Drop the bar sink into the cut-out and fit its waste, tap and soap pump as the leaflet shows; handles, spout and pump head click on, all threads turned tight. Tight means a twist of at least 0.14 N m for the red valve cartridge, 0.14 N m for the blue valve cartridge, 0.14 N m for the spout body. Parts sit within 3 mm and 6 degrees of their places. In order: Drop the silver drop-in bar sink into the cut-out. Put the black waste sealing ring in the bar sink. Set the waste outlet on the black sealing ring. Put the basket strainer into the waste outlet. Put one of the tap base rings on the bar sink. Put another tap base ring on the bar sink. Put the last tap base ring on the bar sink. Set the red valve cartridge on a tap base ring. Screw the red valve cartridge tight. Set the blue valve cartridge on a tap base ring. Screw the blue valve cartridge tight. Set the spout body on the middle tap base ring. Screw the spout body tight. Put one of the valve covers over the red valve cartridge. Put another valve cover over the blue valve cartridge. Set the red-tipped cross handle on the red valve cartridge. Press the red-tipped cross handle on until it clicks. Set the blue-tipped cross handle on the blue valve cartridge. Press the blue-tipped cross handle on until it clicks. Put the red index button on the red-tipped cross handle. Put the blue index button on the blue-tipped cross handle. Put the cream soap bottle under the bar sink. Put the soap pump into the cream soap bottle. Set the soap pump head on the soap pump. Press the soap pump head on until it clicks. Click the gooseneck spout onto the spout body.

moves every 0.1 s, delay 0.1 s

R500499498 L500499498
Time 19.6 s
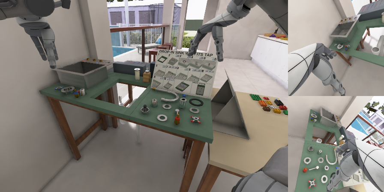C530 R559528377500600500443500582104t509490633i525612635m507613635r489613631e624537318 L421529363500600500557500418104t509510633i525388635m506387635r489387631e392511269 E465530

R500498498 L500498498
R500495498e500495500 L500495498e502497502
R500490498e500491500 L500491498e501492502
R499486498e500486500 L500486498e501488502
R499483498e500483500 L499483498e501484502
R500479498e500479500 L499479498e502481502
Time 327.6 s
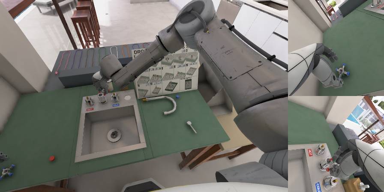C550 R440632372501600500419501558026t515528634i526570635m507571635r489547560e537537346 L352650276500600500537500407065t512490634i526409635m507408635r489457571e392618173 E488550

R450499494t500514497
R455505495501498500500t500514496
R471512497t500514496
R489515499t499514496
R501510500t499514497
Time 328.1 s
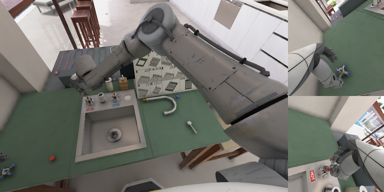C550 R415634369502600500416502555026t515528634i526570635m507571635r489547560e513540338 L352649276500600500537500407065t512490634i526409635m507408635r489457571e393618173 E488550

R503503500t499514497
Rt499514497
Rt499514497
Rt499514497
R502499499t499514496
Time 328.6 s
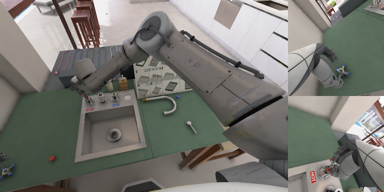C550 R415637369501600500416501555026t515528634i526570635m507571635r489547560e512543338 L352649276500600500537500407065t512490634i526409635m507408635r489457571e392618173 E488550

R503500499500502501500t499514496
R503503500500506501500t499514496
R503506501500507501500t499514497
R502509500499506500500t499514497
R501509499499504500500t499514497
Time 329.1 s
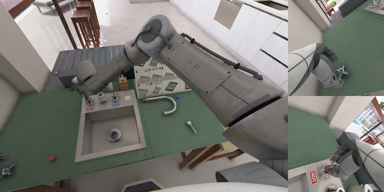C550 R415638370500600500420500560026t515528634i526570635m507571635r489547560e513545339 L352649276500600500537500407065t512490634i526409635m507408635r489457571e392618173 E488550

R501507499t499514496
R502505498t499514496
Rt499514496e497501498
Rt499514497
R501499499t499514497
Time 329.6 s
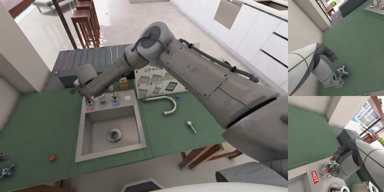C550 R415642370500600499422501563026t515528634i526570635m507571635r489547560e512549338 L352650276500600500537500407065t512490634i526409635m507408635r489457571e393618173 E488550

Rt499514497
Rt500507498i500497499m499497499
Rt500500499i500501500m500500501
Rt500499500m500501500
Ri500501500
Ri500501500m500501499
Rt500499500i500502500m500502500
Rt500497500i500504500m500504500
hold
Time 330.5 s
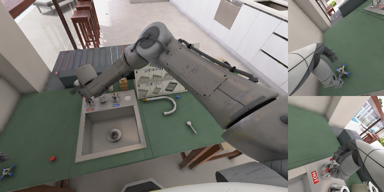C550 R415643370500600499422501563031t514525634i526573635m508573635r489547560e512549338 L352650276500600500537500407065t512490634i526409635m507408635r489457571e393618173 E488550

Rt500499500i500503500m500503500r500499502
Rt500501500r500498505
R501497499r500497507
R501493499m499500500r500498507
R502489499r500499506
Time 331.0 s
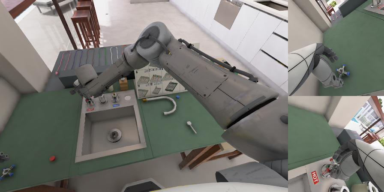C550 R415642370500600499422501563036t514524634i526576635m508577635r489544566e512549338 L352650276500600500537500407065t512490634i526409635m507408635r489457571e393618173 E488550

R503486499
R505488497
R507492496
R507496496
hold
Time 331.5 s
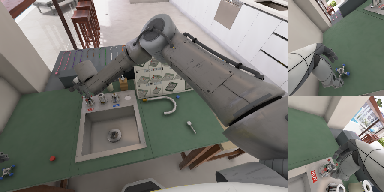C550 R417637369500600499422500563036t514525634i526576635m507577635r489544571e514545339 L352650276500600500537500407065t512490634i526409635m507408635r489457571e393618173 E488550

hold
hold
hold
R502499499
R503499499
R504499499
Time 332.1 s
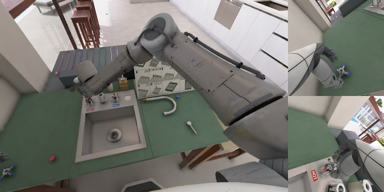C550 R417637369500600499422501563036t514525634i526576635m507577635r489544571e515544340 L352650276500600500537500407065t512490634i526409635m507408635r489457571e393618173 E488550

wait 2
R501499499
Rt500501500i500498500m500498500
Rt501505500i500495500m500494500
Rt501508500i500492500m500491500
Rt502510500i500490500m500489500
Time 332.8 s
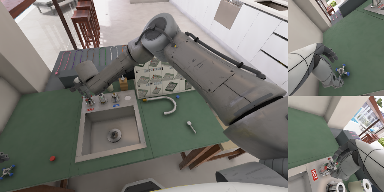C550 R418637369500600499422501563030t515527634i526573635m507573636r489544571e516544340 L352650276500600500537500407065t512490634i526409635m507408635r489457571e393618173 E488550

Rt502510500i500489500
Rt501508500i500495500m500494500
Rt500503501i500496500m500496500
Rt500502501
Rt500506498i499494499m500496498
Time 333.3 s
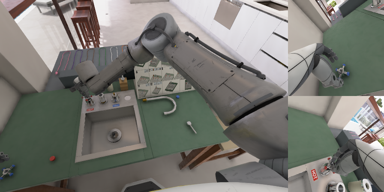C550 R418637369500600499422501563008t516538635i526563636m507562636r489544571e516544340 L352650276500600500537500407065t512490634i526409635m507408635r489457571e393618173 E488550

Rt500502500i500499500m500500499
hold
R501502499m500502501
R501505499t500499500i500501500
R501508499
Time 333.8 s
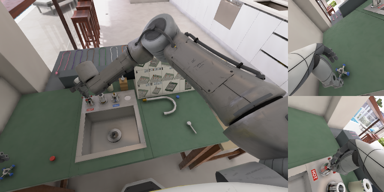C550 R418638369500600499422501563005t517540635i526561636m507562635r489544571e516545340 L352650276500600500537500407065t512490634i526409635m507408635r489457571e393618173 E488550

R502509499
R503513498e495509498
R503516498
Ri500502501
Ri500504502
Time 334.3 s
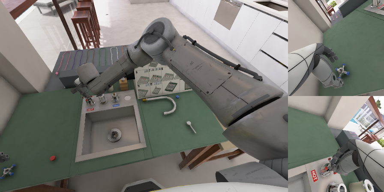C550 R417639370499600500422499563003t517539635i525558634m506560634r489544571e515547341 L352650277500600500537500407065t512490634i526409635m507408635r489457571e392618174 E488550

R504510498m501502502
R504504498i501505503m501503502
R504499498i501505502
R503495498i501505502
hold
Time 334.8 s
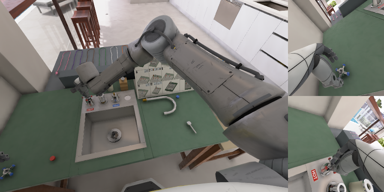C550 R418639369500600499422500563006t517540634i526561636m507562636r489544571e515546340 L352650276500600500537500407065t512490634i526409635m507408635r489457571e393618173 E488550

R501496498i500501500
Ri500498499m500499500
Ri500497499
Rt500499500i500499499m499500499
R500499500t499495500i500504499m499504499
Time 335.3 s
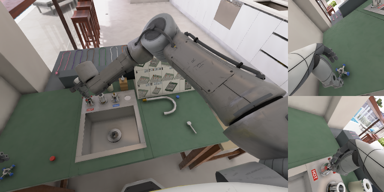C550 R418638369500600499422501563006t517540634i526562636m507561636r489544571e515544340 L352650276500600500537500407065t512490634i526409635m507408635r489457571e393618173 E488550

R499499501t499492500i500508500m500508500
R498499501t498490500i500511500m500511500
R498499500t498489499i500511500m500511500
R498499500t499492500m500508500
R499499500
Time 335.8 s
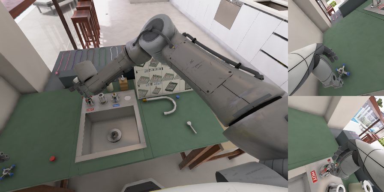C550 R416638369500600499422501563030t515528634i526574635m507574635r489544571e514545339 L352650276500600500537500407065t512490634i526409635m507408635r489457571e393618173 E488550

R500503500
R501506500
R501509499
R501510499
R502510499
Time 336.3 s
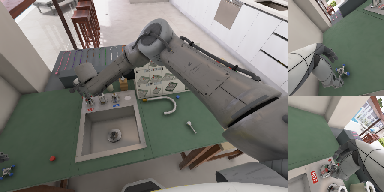C550 R415641370500600499422501563036t514525634i526576635m507577635r489544571e513547339 L352650276500600500537500407065t512490634i526409635m507408635r489457571e393618173 E488550

R502508499
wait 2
R501499499
hold
Rt501504500i500499500m500498500
Rt501507500i500496500m500495500
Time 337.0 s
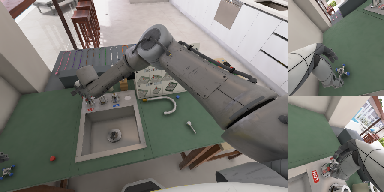C550 R415644370500600499422501563036t514525634i526576635m507577635r489544571e513551338 L352650276500600500537500407065t512490634i526409635m507408635r489457571e393618173 E488550

Rm500495500
Rt500501500i500496500m500495500
Ri500496500m500500499
Rt500504499i499500500m500498499
Rt501511497i499498499m500496498r500500499
Rt502515496i499496499m500493498r500500497
Rt501512497i500496499m500494498
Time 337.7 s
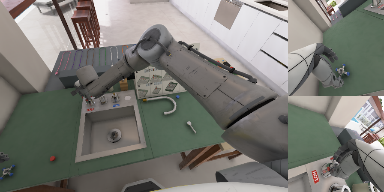C550 R416644370500600499422501563027t515529634i525572635m507573635r489544570e513551338 L352650276500600500537500407065t512490634i526409635m507408635r489457571e393618173 E488550

R501496499t501512497m499494498r500500497
R501495499t501512497i500496499m499494498r500500497e496494498
R501495499t501513497m499493498r500500497e495494498
Rt501514497i499495499r500500497e498499499
Rt501515496r500501497
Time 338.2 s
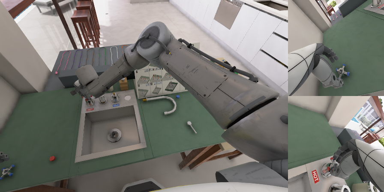C550 R416643369500600499422501563027t515529634i526572635m507573635r489544565e512549338 L352650276500600500537500407065t512490634i526409635m507408635r489457571e393618172 E488550

Rt501515496r500501497
Rt501511497i500496499m500494498r500500498
Rt500504499i500499499m500498499r500499501
Rt500499500i500501500m500501500r500499502
hold
R502496499t500499500i500501500m500501500
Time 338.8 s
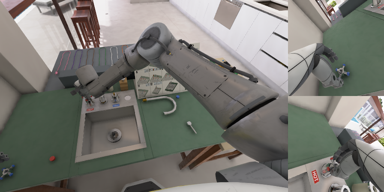C550 R416643370500600499422501563028t515528634i525572635m507573636r489544564e513549338 L352650276500600500537500407065t512490634i526409635m507408635r489457571e393618172 E488550

R502497499i500501500m500501500
R502495499t500498500i500503500m500503500
R501488499t499493499i500507500m499507499r500500502
R501479499t499491499i500510500m499509499r500500504
R502465499t499491500i500509501m500508500r500500505e500471499
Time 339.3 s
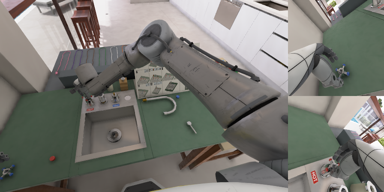C550 R415640370500600499422501563035t514525634i525576635m507577636r489543565e513547339 L352650276500600500537500407065t512490634i526409635m507408635r489457571e393618173 E488550

R502452499500499500500t499495500i500505500m500504500r500500505e501458497
R503445499e503455496
R506444500500499500500e505456495
R511445504500498500500e510457495
R517446508
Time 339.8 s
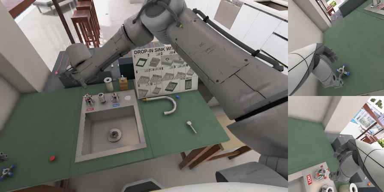C550 R416616370500600500422500562051t513517634i525584635m507585635r489543571e516527338 L352650276500600500537500407065t512490634i526409635m507408635r489457571e393618173 E488550

R527453512500498499500
R536461516500498499500
R543471520500498500500e535479503
R547481522500497500500e537485504
R550491524500497499500
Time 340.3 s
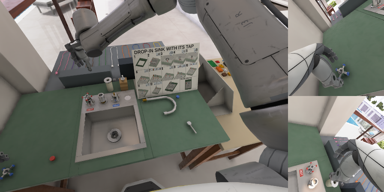C550 R431594378500600500419500559051t513517634i525584635m507585635r489543571e531509338 L352650276500600500537500407065t512490634i526409635m507408635r489457571e393618173 E488550

R551497525499497499500
R552502523499497500500e539503506
R552503521500497500500
R554504517500496499500
R555505514500496499500e541507502
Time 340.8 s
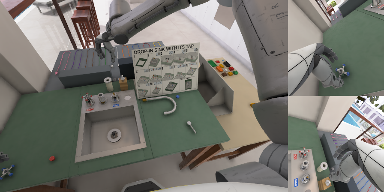C550 R457592390500600500416500554051t513517634i525584635m507585635r489543571e553508341 L352650276500600500537500407065t512490634i526409635m507408635r489457571e392618172 E488550

R555504510500496500500e542506499
R556504507500496500500e543507497
R557504503500496500500e544507494
R557504500500496500500e545508492
R556504496500496499500e545509489
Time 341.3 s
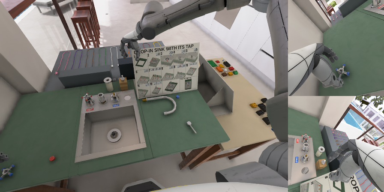C550 R486595396500600500412500547051t513517634i525584635m507585635r489543571e577510339 L352650276500600500537500407065t512490634i526409635m507408635r489457571e392618172 E488550

R556504493500496499500e544509487
R555504490499496499500e543509484
R555504488499496500500e542508481
R555506485499496500500e541507478
R554508484500496500500
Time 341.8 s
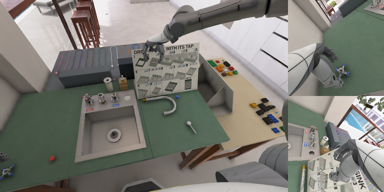C550 R515598393500600501409500541051t513517634i525584635m507585635r489543571e601514331 L352650276500600500537500407065t512490634i526409635m507408635r489457571e392618172 E488550

R552513485500497499500
R550520485499497499500
R547527487
R541534488499498500500e519515487
R534541490500498500500e512517494
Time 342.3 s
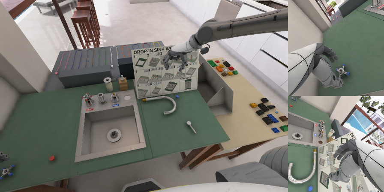C550 R542607385500600501406500535051t513517634i525584635m507585635r489543571e620521319 L352650276500600500537500407065t512490634i526409635m507408635r489457571e392618173 E488550

R526546492500498499500e507521500
R518551494e501525507
R510553496500499500500e495525512
R505554498500498500500
R502551499
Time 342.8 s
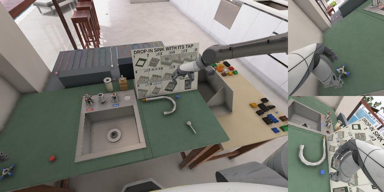C550 R554632382500600500405500532051t513517634i525584635m507585635r489543571e623532319 L351650276500600500537500407065t512490634i526409635m507408635r489457571e392618173 E488550

R500539498
R500524499
R500511498
hold
R500499499
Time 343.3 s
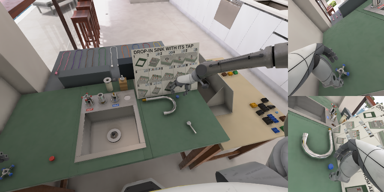C550 R555650381500600500405500531051t513517634i525584635m507585635r489543571e621543323 L352649276500600500537500407065t512490634i526409635m507408635r489457571e392618173 E488550

hold
hold
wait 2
R499499499
hold
hold
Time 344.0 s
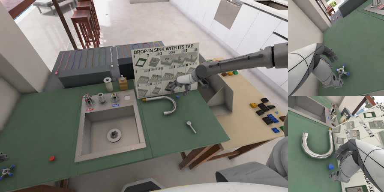C550 R555650382501600500405500531051t513517634i525584635m507585635r489543571e620543324 L352650276500600500537500407065t512490634i526409635m507408635r489457571e392618173 E488550

hold
L500506500t500497500i500504500m500503500
L500513501t501494500i500508500m500507500
L500516500t502491500i500510500m500510500
L500515499500501500500t502489500i500511500m500511500
L501510499t502490500i500511500m500511500
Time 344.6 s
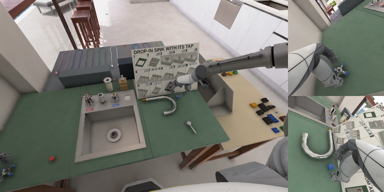C550 R555650382501600500405500531051t513517634i525584635m507585635r489543571e620543324 L351654277500600500537500407054t513485634i526416635m507414635r489457571e393620173 E488550

Lt502490500i500511500m500511500
Lt502491500i500510500m500511500
Lt501491500i500505500m500505500
Lt500499500i500501500m500501500
Lt500493498i499502499m499502498r500500499
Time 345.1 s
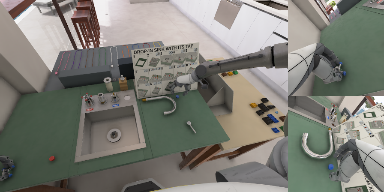C550 R555650382501600500405500531051t513517634i525584635m507585635r489543571e620543324 L352657277500600500537500407029t515474635i526429636m507428636r489457571e394620173 E488550

Lt501488496i499505498m499506497r500500497
Lt501486496i499507498
Lt501486497i499508498m500508498r500500497
Lt501487497r500500497
L500498499t501487497r500500497
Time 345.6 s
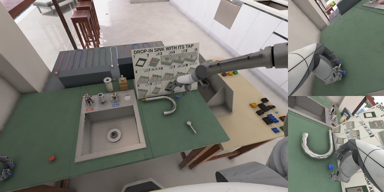C550 R555650382501600500405500531051t513517634i525584635m507585635r489543571e620543324 L352657277500600500537500407027t515472634i525429635m507428635r489457568e394620173 E488550

L501492500t501486497r500500497
L503485502500502500500t500491498i500504499m499505498r500499497
L514479513500505500500t500491498r500499497
L526477524500509500500t500491498r500499497
L535482533500513500500t500490498
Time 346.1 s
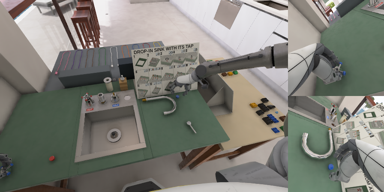C550 R555650382501600500405500531051t513517634i525584635m507585635r489543571e620543324 L354652279500600500534500406027t515472634i525430635m507429635r489456563e391619175 E488550

L539487537500516499500t500488497i500505499r500499498e482504530
L540490538500519499500t500487497i499506499m500506498
L541491539500523500500t500486497r500498499
L541492538501527499500t500486496i499507498
L541491539501531499500t500486497m499507498
